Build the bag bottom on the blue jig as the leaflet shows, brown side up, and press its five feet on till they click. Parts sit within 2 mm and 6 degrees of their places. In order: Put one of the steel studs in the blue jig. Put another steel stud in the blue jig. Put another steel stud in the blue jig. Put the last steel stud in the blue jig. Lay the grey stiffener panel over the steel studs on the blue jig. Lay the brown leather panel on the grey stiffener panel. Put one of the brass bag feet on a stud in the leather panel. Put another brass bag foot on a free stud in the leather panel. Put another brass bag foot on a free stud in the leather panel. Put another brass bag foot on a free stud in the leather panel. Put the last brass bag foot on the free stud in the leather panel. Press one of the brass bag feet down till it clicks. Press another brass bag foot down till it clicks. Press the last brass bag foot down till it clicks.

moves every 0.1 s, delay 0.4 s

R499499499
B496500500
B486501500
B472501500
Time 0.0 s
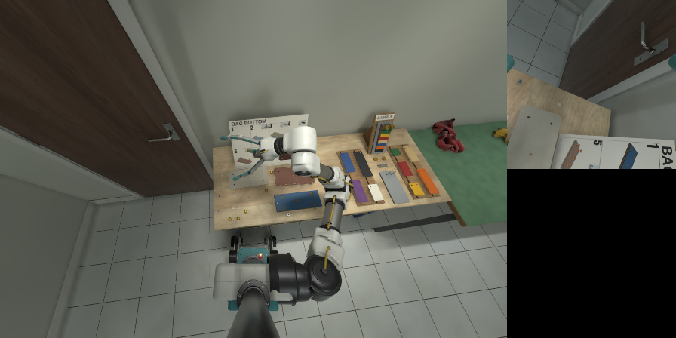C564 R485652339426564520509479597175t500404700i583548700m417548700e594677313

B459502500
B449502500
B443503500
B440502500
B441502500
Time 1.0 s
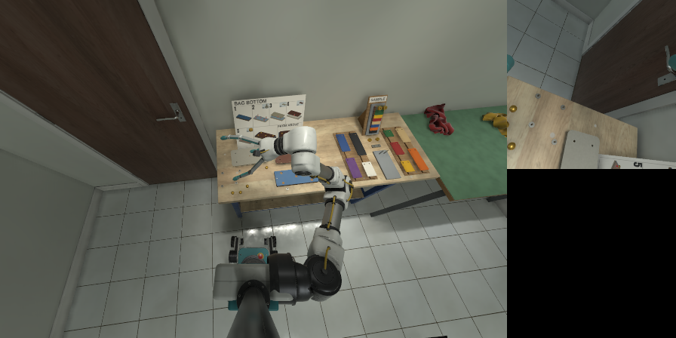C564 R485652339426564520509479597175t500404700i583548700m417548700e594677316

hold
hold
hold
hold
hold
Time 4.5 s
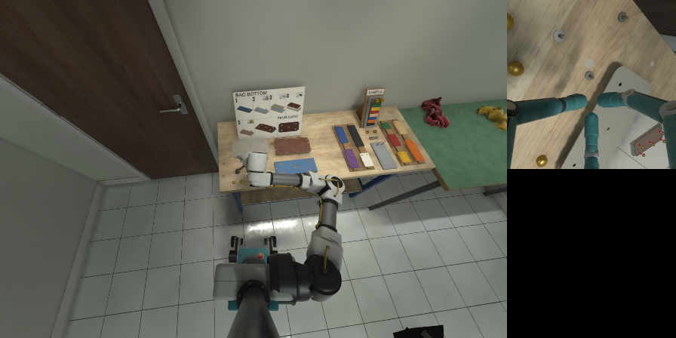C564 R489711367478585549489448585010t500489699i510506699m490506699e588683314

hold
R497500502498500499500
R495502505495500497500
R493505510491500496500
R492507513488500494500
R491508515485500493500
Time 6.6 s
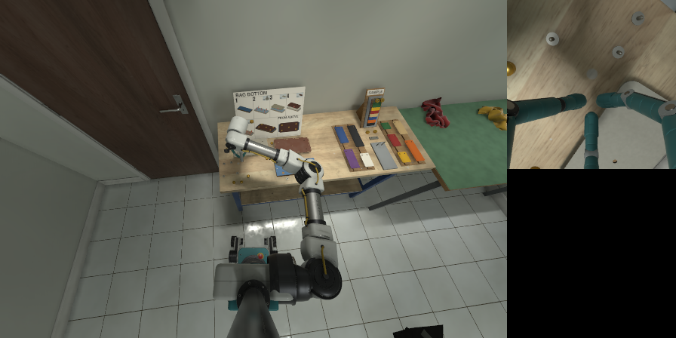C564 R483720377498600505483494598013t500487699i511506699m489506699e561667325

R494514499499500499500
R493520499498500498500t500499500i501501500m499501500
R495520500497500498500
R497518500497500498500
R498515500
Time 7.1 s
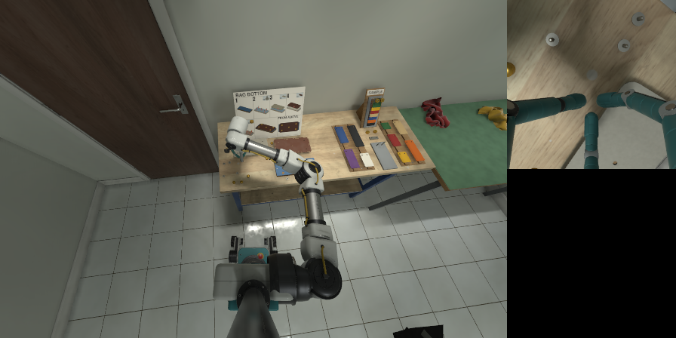C564 R483721377497600505482495598014t500487699i512507699m488507699e561667325

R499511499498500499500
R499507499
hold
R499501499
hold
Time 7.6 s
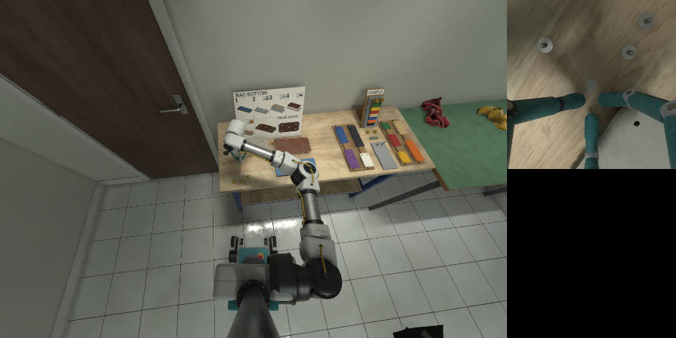C564 R481729377500600501482499598016t500486699i512507699m488507699e557670325

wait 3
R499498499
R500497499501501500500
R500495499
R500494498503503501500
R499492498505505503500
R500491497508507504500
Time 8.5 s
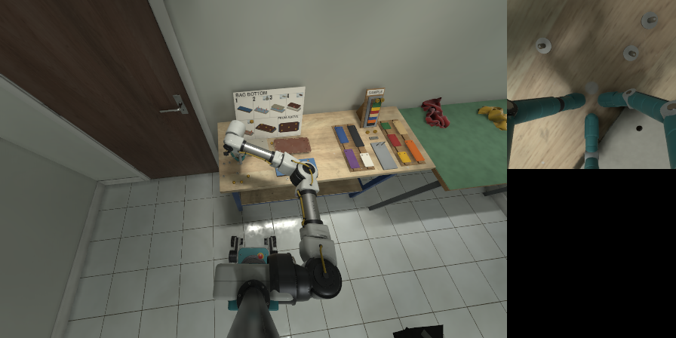C564 R481730377500600500482500598016t500486699i512507699m488507699e556671325

R500490496510509506500
R499488494512512508500
R499487492514514509500
R497485490514515511500e529510493
R495484488514515512500
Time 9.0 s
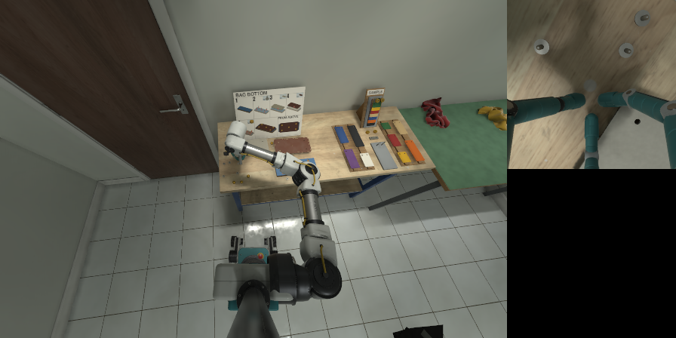C564 R482728377498600505487495599016t500486699i512507699m488507699e560672324

R493484485513516513500
R492484483511516514500
R491483481510516515500
R489484479508516515500
R489486480506516514500
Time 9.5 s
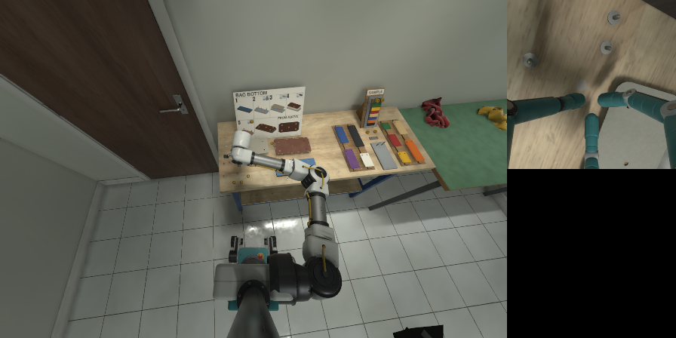C564 R481723376489597523505478597016t500486699i512507699m488507699e571676322

R489488481504514513500
R490490483502512511500
R491491486501510509500
R492493488499508507500
R493494490499507505500
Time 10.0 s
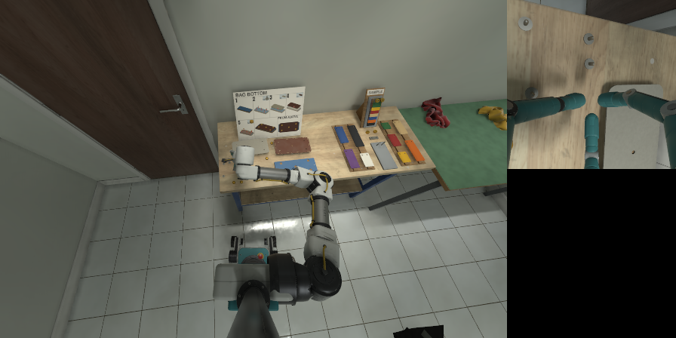C564 R476716369477588542535467588016t500486699i512507699m488507699e576683318

hold
R497497496499502501500
hold
R499499499
hold
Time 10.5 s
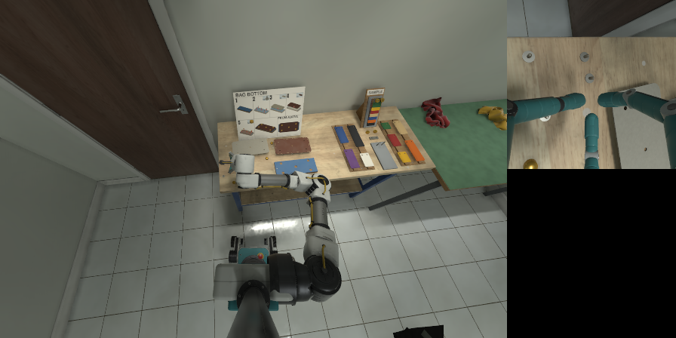C564 R472713364472584547551472581016t500486699i512507699m488507699e575687317

hold
R496503504498500499500
R492507510495500497500
R486512517491500494500
R482516522488500492500
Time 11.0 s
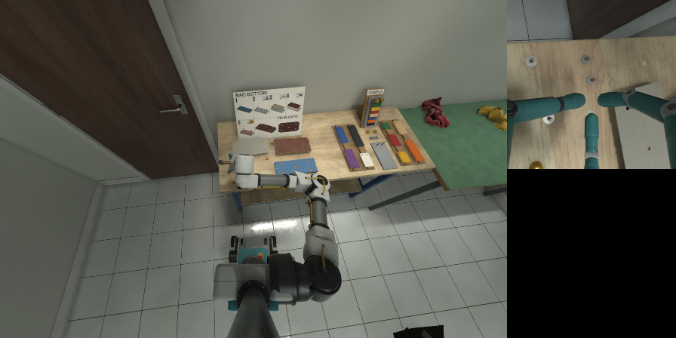C564 R472712364472584546553473580016t500486699i512507699m488507699e574687317

R481519525486500491500e463483512
R482520524484500490500
R485519521483500489500
R487519516482500489500
R490517511482500490500
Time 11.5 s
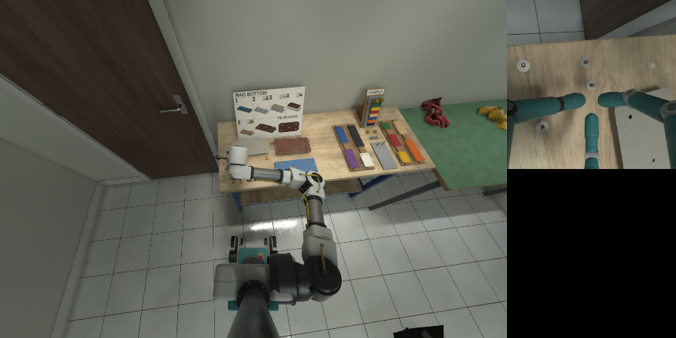C564 R468717369478590537552478583016t500486699i512507699m488507699e568685320

R493515507484500490500
R496512504487500492500
R497509502490500493500
R498507500493500496500
R499505499496500497500
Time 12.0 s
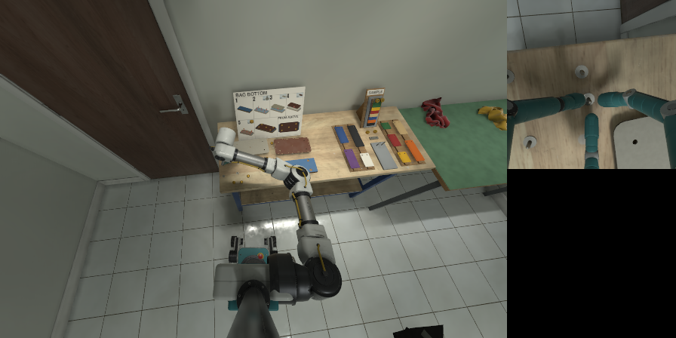C564 R464726375492599513549492587016t500486699i512507699m488507699e550678323

hold
R500501499
R499500499500500500500
hold
R499499499
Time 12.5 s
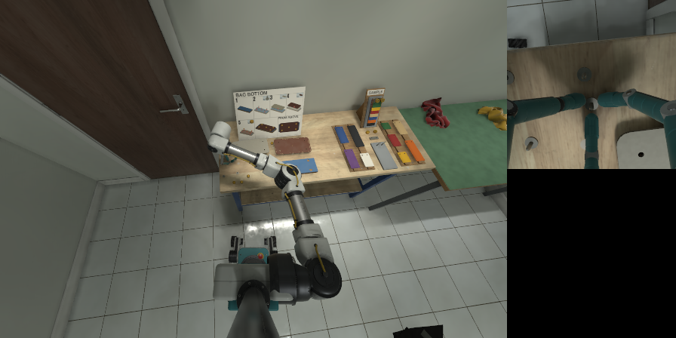C564 R464730375500600501549500587016t500486699i512507699m488507699e539674324

hold
Rt500505500i496497500m504497500
hold
Rt500505500i496497500m504497500
Rt500505500i496498500m504498500
Rt500505500i496498500m504498500
Rt500505500i495498500m505498500
Rt500502499i496498498m504498498
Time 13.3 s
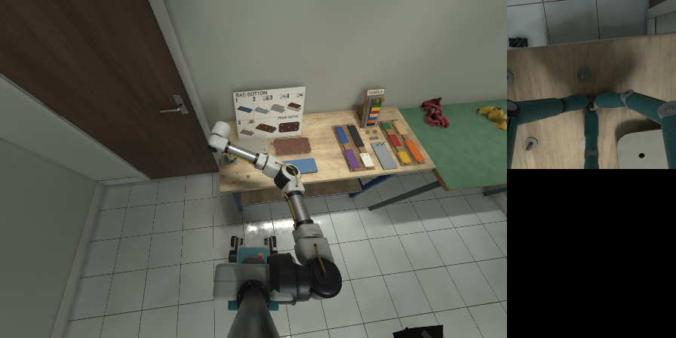C564 R464730375500600500549500587009t500490699i509505700m490505700e539674324

Rt500503498i494496497m506496497
R499497499
R499493499i495497498m505497498
R501486498502500501500
R504479498504501502500e514490504
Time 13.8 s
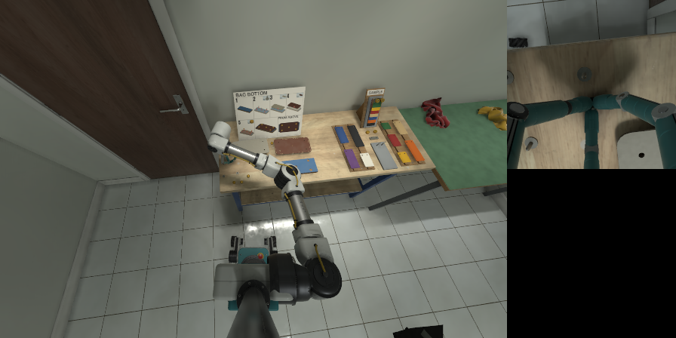C564 R464730375500600500549500587002t500494700i507504700m493504700e539674324

R516473496507502503500e534485506
R533471492510503503500e554487505
R549474488513503504500e572497500
R561481485516503505500e584508492
R567488483518504506500e589515483
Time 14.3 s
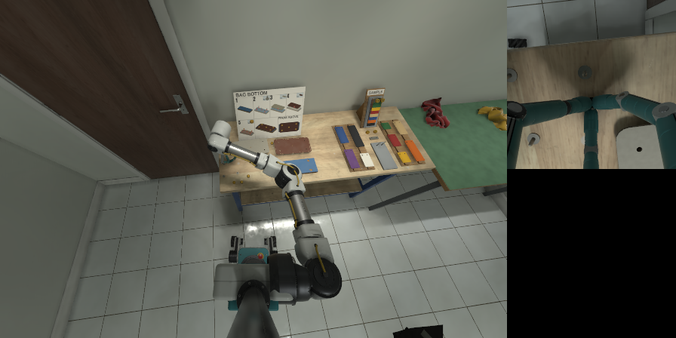C564 R465727375499600502549499587002t500494699i507503700m493503700e541673324

R569493483519505507500e589518474
R569496482518505506500e586518467
R568496482517505506500e580516462
R567497483514506504500e574512459
R567497484512506502500e568507457
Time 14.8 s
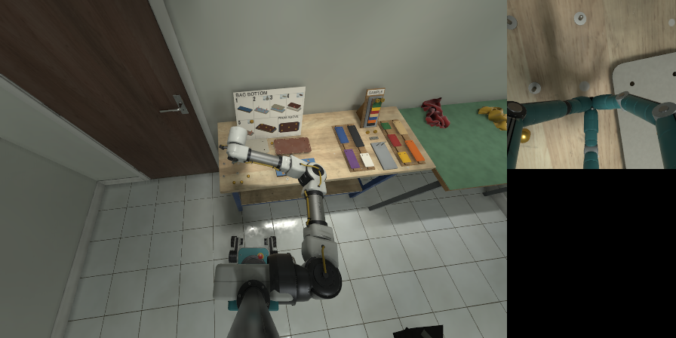C564 R483718373493597522554485583002t500494699i507503700m493503700e570672323

R567497485509506500500e562501456
R567496486506505498500
R565496487503505497500
R561496488501505496500
R553496489501504495500
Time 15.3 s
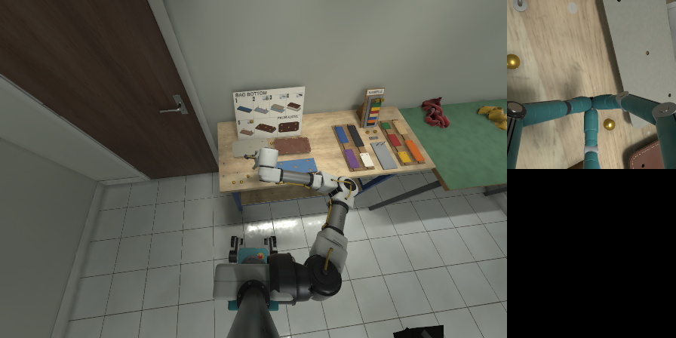C564 R511716368489589545561471573002t500494699i507503700m493503700e601679308

R542497491500503496500
R528497494500502497500
R515498496
hold
R501499499500501499500
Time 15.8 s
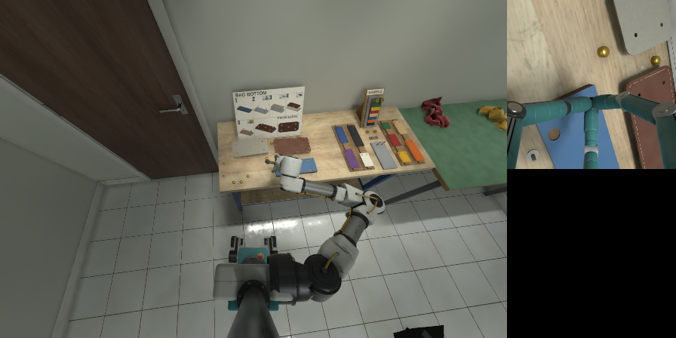C564 R535715364494586550565465568001t500494699i507503700m493503700e621676291

hold
Ri494498498m506498498
R499500500
R498504505498500501500
R497509512496499502500
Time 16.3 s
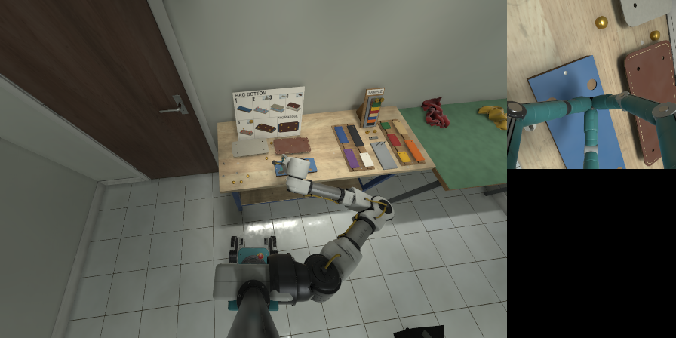C564 R545714362498586550566463566001t500494699i507503700m493503700e625675286

R496515518492499503500e494500507
R496518522489499504500e492500510
R496518520488499504500e491499511
R497516516487498504500
R498513510489498504500
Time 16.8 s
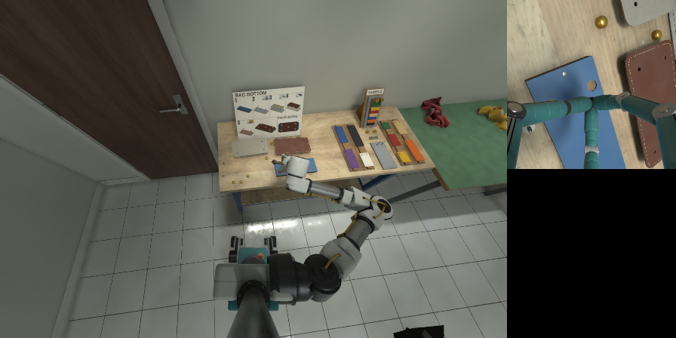C564 R545716363498587549566465566001t500494699i506504700m493504700e624675287

R498510505492499503500
R499506502494500502500
R499503500496500500500
R499501499494500498500
R499500499491500497500
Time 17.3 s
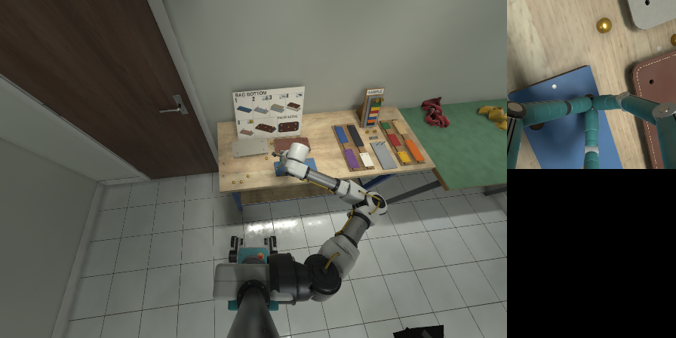C564 R543724370492594533566480572001t500494699i506504700m494504700e620675292

R499500501486500495500
R498500503483500494500
R497500505482500493500
R496500505483500494500
R497499503488500495500
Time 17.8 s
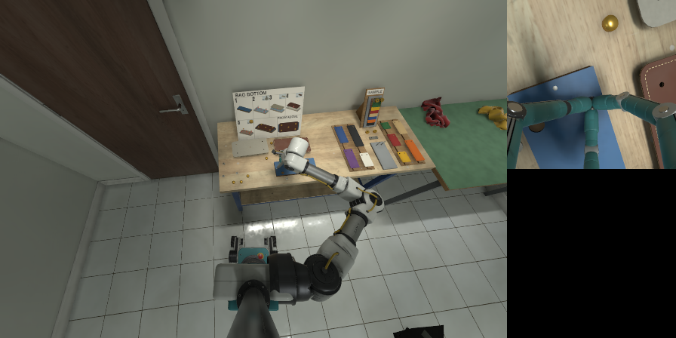C564 R543726370492597525566487574001t500494699i506504700m494504700e618675295

R498499501i494496498
hold
R499499499500500500500
hold
hold
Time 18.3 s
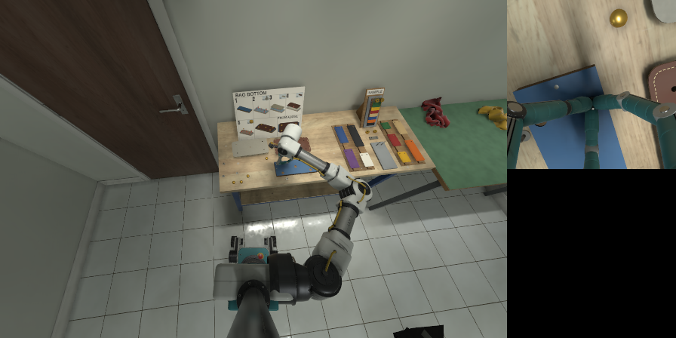C564 R543727370499600502565499576001t500494699i507504700m494504700e607672305

Rt500501500i497498499m503498499
Rt500501500i500500501m501500500
Rt500499500i501501500m499501500
Rt500498500i501501500m498501500
Rt500497500i502501500m498501500
Rt500497500i503501500m498501500
Rt500497500i504502500m497502500
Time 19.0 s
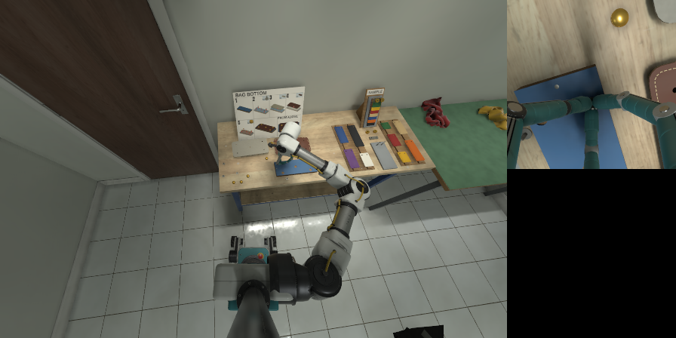C564 R543727370500600500565500576002t500494699i508504700m494504700e606672306

hold
Ri503502500
Ri502502500
R499498499
R499496499501499500500i499500500
R499493499502498500500i499499500
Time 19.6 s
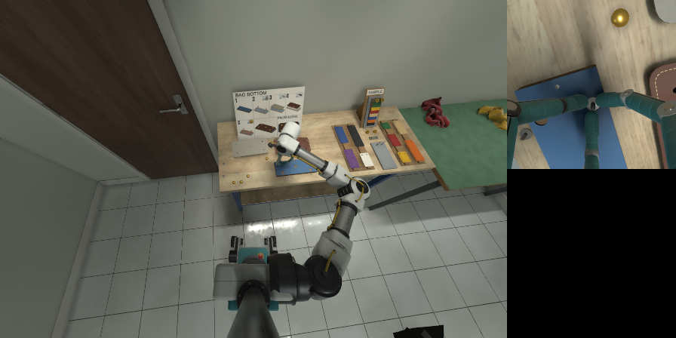C564 R543727370500600500565500576011t500489699i511506700m490506700e606672306

R499490498503496500500t500499500
R500487496505493500500i499499500
R501484494507491499500
R503481489508488499500
R504478483509485499500
R507477477509482498500
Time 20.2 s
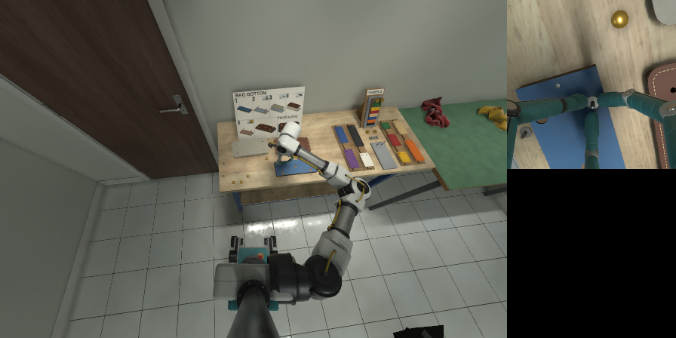C564 R543725370500600502564499577013t500489699i512507700m489507700e607672306

R509478471509480497500
R510479467507479496500
R511482464506479496500e527489474
R511484464504479496500
R511487464502480496500
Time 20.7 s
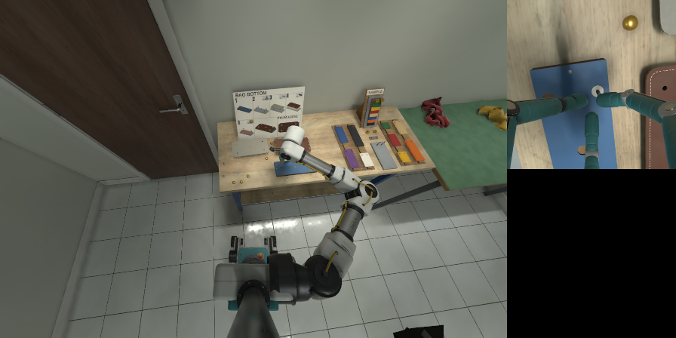C564 R545718367500599513549489586013t500488699i511506700m489507700e613669301

R510489467500482496500
R509490472498485496500
R508492477497488497500
R506493481496490498500
R504495487497493498500
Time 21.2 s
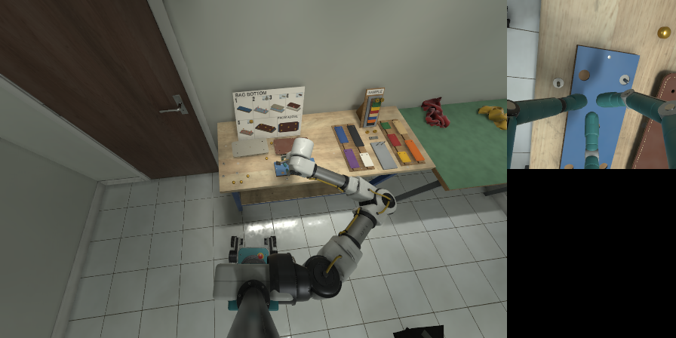C564 R549711354500598522521479595013t500488699i511506700m489507700e623665291

R501496492498496499500
hold
hold
hold
R499499499
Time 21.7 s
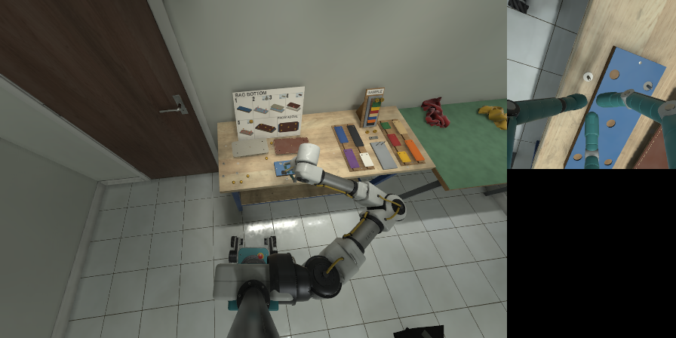C564 R553708344500598519503481598013t500488699i511506700m489507700e627663286

R499501499
R498508502498500500500
R496518505495500500500
R494531510491499500500
R494541512488499500500
R495542510488500500500
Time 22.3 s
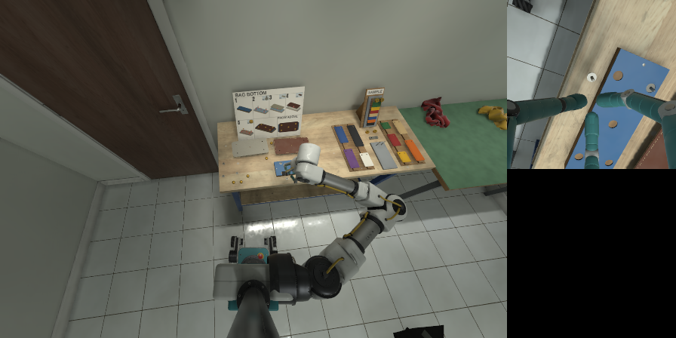C564 R553708344500598518502482598013t500488699i511506700m489507700e628663286

R496537506490500500500
R498528502
R498520500
R499514499
R499509499
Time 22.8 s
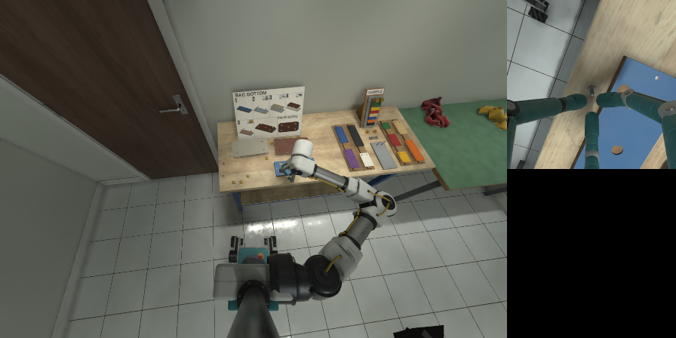C564 R551722347500600504501496600013t500488699i511506700m489507700e624668290

R499504499500500500500
hold
hold
R499499499
hold
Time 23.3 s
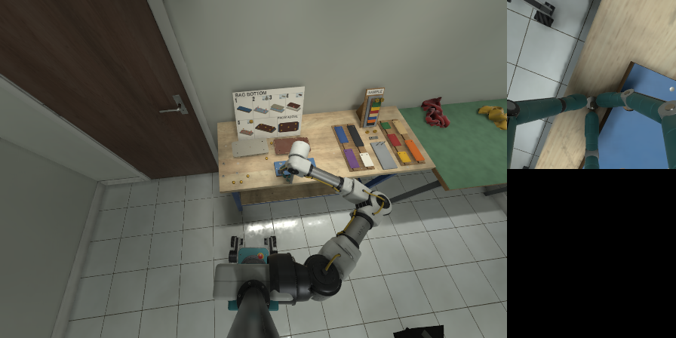C564 R551730347500600500501500600013t500488699i511506700m489507700e622672291

hold
Rt500505500i495497500m505497500
hold
Ri495497500m505497500
Rt500505500i495497500m505497500
R499498499t500501500i498499499m502498499
R499497499t500504498i494497497m506496497
R499495499501502500500
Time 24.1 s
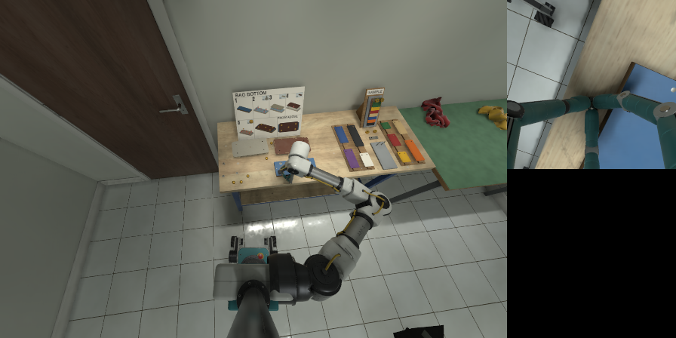C564 R551730347500600500501500600004t500492699i507504700m493505700e622672291

R499493499503504500500e504495497
R499492498505507500500
R499491498507510500500
R499488497509513501500
R498486497510515501500
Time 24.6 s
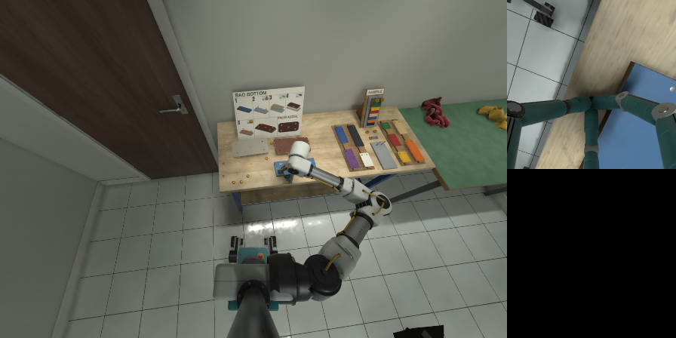C564 R551730347500600500502500600001t500493699i506503700m494503700e622672291

R497484497511517502500
R496483498511518503500
R495482500511519504500
R494481501510519504500
R492482502509517505500
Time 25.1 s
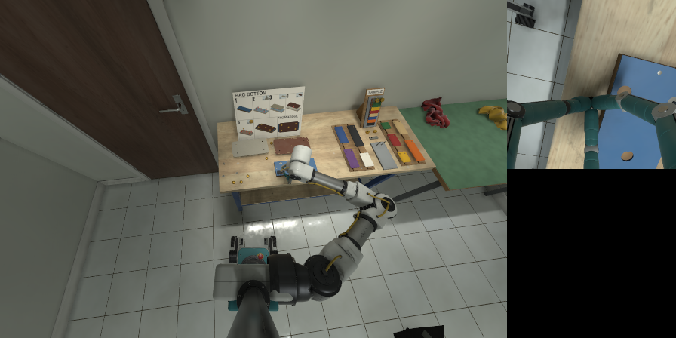C564 R551725347500599512518489598001t500493699i506503700m494503700e625670288

R491484503508515505500
R491488503506512504500
R491491503504510503500
R493494503503507502500
R495496502
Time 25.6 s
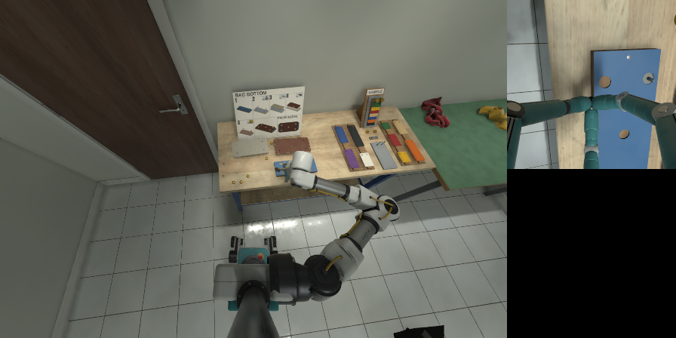C564 R549718348499597526543477587001t500493699i506503700m494503700e626670286

R497497500501502501500
hold
Ri495496498m506498498
R499499499
R499501500
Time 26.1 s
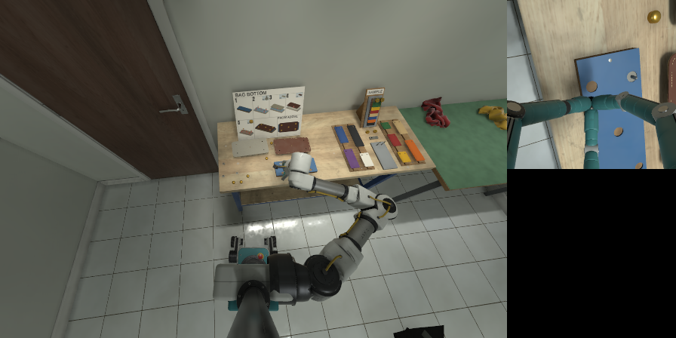C564 R546715350499595531554474580001t500493699i506503700m494503700e625670287

R498507504500499501500
R497515508499499503500
R497520511498499507500
R498521510497499509500
R500518507498499509500
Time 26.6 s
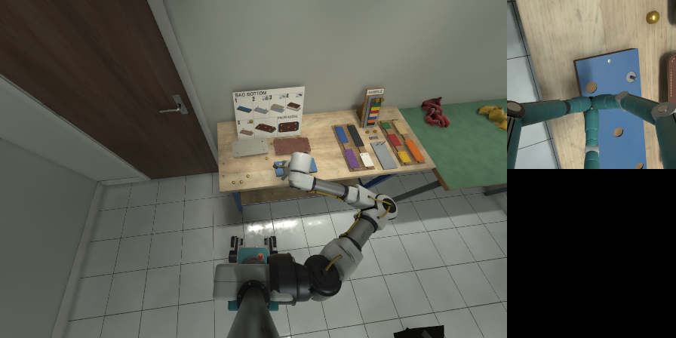C564 R546716351499595531555474580001t500493699i507503700m494504700e625670287

R500514504498499507500
R500509501
R499504500498499501500e502498497
R499501499495499498500
R499500499491500496500
